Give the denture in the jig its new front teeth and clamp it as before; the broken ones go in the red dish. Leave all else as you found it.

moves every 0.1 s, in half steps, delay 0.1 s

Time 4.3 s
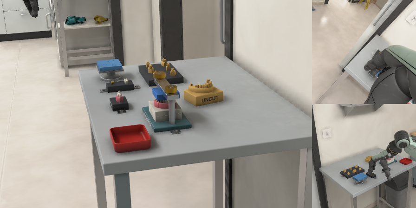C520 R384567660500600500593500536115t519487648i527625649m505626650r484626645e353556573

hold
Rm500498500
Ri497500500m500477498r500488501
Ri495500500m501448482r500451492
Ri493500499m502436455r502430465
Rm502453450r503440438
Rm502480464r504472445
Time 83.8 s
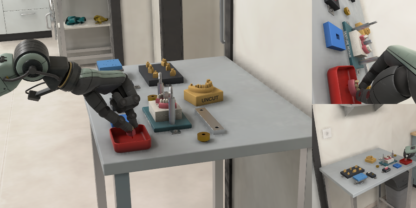C520 R481612524553582480561479577000t520550648i521569650m509553582r487550573e352590498

Rt500499500i500501500
R499500502
Rt500499500i500501500
R500500500t500499500i500501500
Rt500497500i499503500
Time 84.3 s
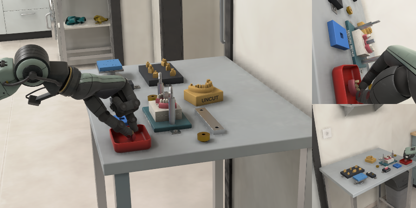C520 R480613524553582480561479577000t520549648i521571650m509553582r487550573e352590498

Rt500493500i499504500m500500502r500500501
Rt500492500i500503500m500500503r500499504
Ri500501500r500499505
Ri500499500m499500503r500499505
Rm499500503
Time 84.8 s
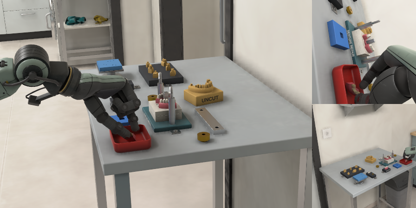C520 R480613524553582480561479577003t519541648i521574650m509553585r487549577e352590498

hold
Rm500500503r500500501
hold
R500498500
R500492500
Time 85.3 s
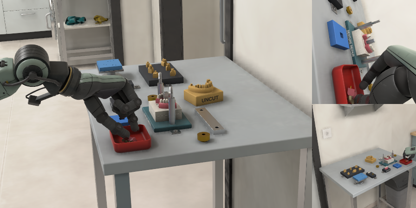C520 R480613524553582480561479577003t519540648i521573650m508553589r487549580e352590498

R500484500
R500476500
R501472506t500499500i500499500
R498472530499502502500
R492478559499506504500
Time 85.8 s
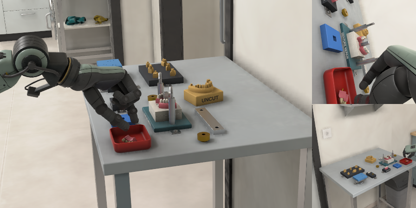C520 R480606528552583479562480576004t519540648i521572650m508553589r487549580e354590498

R487484582499506504500
R484490597500506503500
R485492603500506503500t500501500
R486494601499506504500
R486496601499506504500
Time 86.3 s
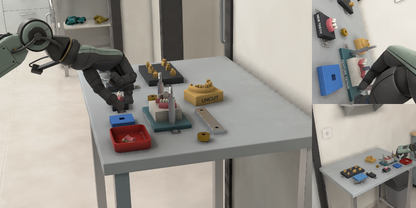C520 R476604552548584475567483572003t519540648i521572650m508553589r487549580e360589504

R485498603499506504500
R485500603500504503500
R486502598500504503500
R487506587500504503500
R488508571500504503500
